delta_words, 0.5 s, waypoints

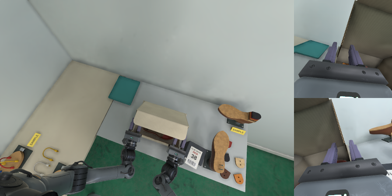R 205 811 114, 40 -12 91, 92 10 -39, 38. L -62 811 206, 24 -11 96, 96 -10 -25, 38. Base. Head 20 66. Camera 1791, 0 91 41, 100 0 0

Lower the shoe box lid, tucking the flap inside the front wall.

R left 11 down 9 near 66 tipnear 1 ccw 2 tipleft 1 open 11 L left 11 up 10 near 83 tipnear 6 cw 5 tipright 5 open 12 B500500500
